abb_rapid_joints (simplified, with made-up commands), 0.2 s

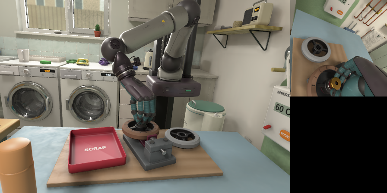R joints 9 52 -48 81 -106 -82 56, 539 -228 98, 0 -1 -100, 64 77 -1, 21, tips 15 27 124, 21 65 125, 4 62 125, -13 59 121, -27 61 110. Torso joints 572. Camera 1079 -318 330, -95 17 -28, 16 99 7
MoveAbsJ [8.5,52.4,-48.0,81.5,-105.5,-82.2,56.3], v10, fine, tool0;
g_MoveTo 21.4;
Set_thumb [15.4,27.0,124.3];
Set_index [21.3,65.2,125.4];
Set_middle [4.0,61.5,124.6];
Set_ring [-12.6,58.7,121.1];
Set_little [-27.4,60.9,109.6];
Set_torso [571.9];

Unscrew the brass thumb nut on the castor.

MoveAbsJ [13.6,59.4,-43.7,63.7,-118.4,-100.2,37.1], v400, fine, tool0;
g_MoveTo 6.8;
Set_thumb [16.8,41.7,120.2];
Set_index [20.7,57.9,123.3];
Set_middle [3.8,59.7,123.9];
Set_ring [-12.6,58.9,121.6];
Set_little [-27.3,60.9,109.6];
